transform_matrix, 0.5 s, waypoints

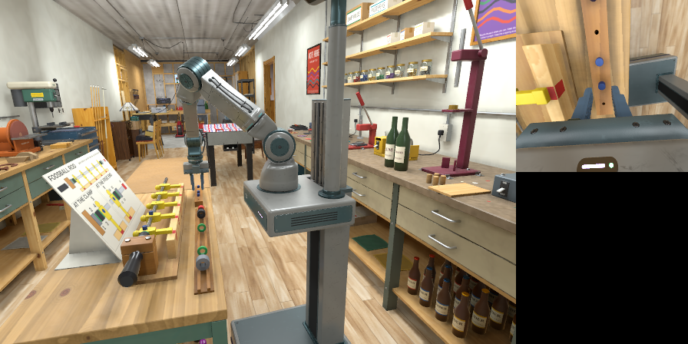R 340 -337 57, -1 0 -100, -100 8 0, 30. Base. Camera 409 988 457, -25 -93 -25, -96 27 -3
matrix: -0.075 -0.997 -0.005 0.340 -0.997 0.075 -0.005 -0.337 0.005 0.005 -1.000 0.057; gripper: 0.030
base: 0.000 0.000 0.000

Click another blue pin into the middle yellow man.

matrix: -0.067 -0.998 -0.004 0.340 -0.998 0.067 -0.006 -0.337 0.006 0.004 -1.000 0.029
